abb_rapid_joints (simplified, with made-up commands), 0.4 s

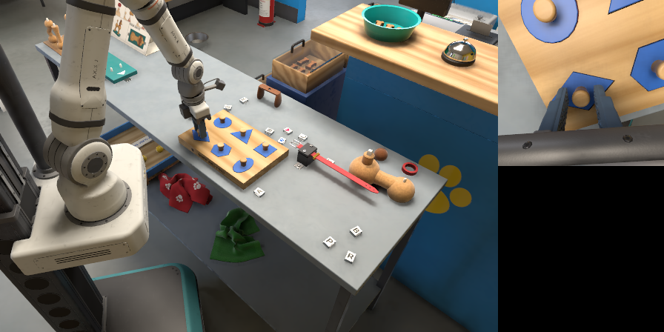R joints -41 21 134 -4 21 27, 353 246 51, 7 2 -100, 30 -95 0, 30. Torso joints 502. Base. Camera 297 -693 814, 16 69 -70, 98 -22 0
MoveAbsJ [-40.9,20.6,134.4,-4.5,21.1,27.5], v10, fine, tool0;
g_MoveTo 30.3;
Set_torso [501.6];
Set_base [0.0,0.0,0.0];

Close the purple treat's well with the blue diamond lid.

MoveAbsJ [-40.9,13.3,132.9,-3.2,29.9,26.1], v150, fine, tool0;
Set_base [-0.2,0.0,0.0];
